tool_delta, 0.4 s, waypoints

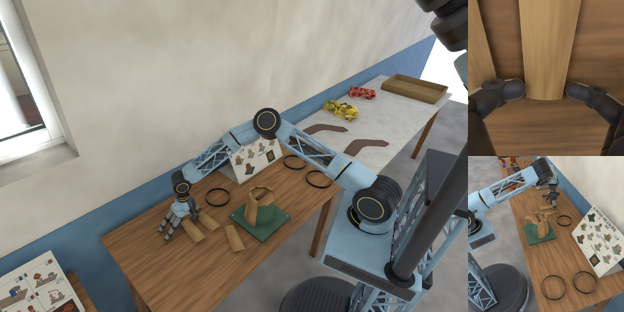R -224 1123 958, 0 100 0, -78 0 -63, 52, tips 0 -38 160, 30 124 158, 0 36 162, -30 124 157. Base. Camera 1130, 1 59 81, 100 -2 0

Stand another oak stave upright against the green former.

R500500501500500500479t500504499i500497503m500493498r500495505 B500500500
